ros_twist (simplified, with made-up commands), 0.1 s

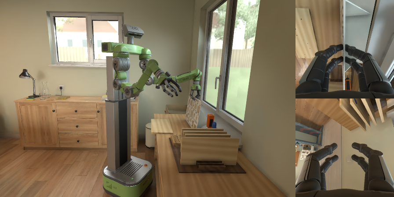R 627 -354 1186, 75 -16 -64, 21 98 0, 36, tips 18 -26 147, 18 26 147, -18 26 147, -18 -26 146. L 571 351 1017, -1 0 -100, 87 50 -1, 0, tips 18 3 146, 18 -10 147, -18 -9 146, -18 4 145. Base. Camera 992 -1337 1362, -49 85 -20, 87 50 1

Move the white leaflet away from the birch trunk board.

right_twist: {linear: {x: 0.000, y: 0.000, z: 0.000}, angular: {x: 0.00, y: 0.00, z: 0.00}}
right_gripper: {position: 0.036}
right_thumb: {thumb_x: 0.000, thumb_y: 0.000, thumb_z: 0.000}
right_index: {index_x: 0.000, index_y: 0.000, index_z: 0.000}
right_middle: {middle_x: 0.000, middle_y: 0.000, middle_z: 0.000}
right_ring: {ring_x: 0.000, ring_y: 0.000, ring_z: 0.000}
left_twist: {linear: {x: 0.118, y: 0.065, z: -0.030}, angular: {x: 0.00, y: 0.00, z: 0.00}}
left_gripper: {position: 0.000}
left_thumb: {thumb_x: 0.000, thumb_y: 0.000, thumb_z: 0.000}
left_index: {index_x: 0.000, index_y: 0.000, index_z: 0.000}
left_middle: {middle_x: 0.000, middle_y: 0.000, middle_z: 0.000}
left_ring: {ring_x: 0.000, ring_y: 0.000, ring_z: 0.000}
cmd_vel: {linear: {x: 0.000, y: 0.000}, angular: {z: 0.00}}
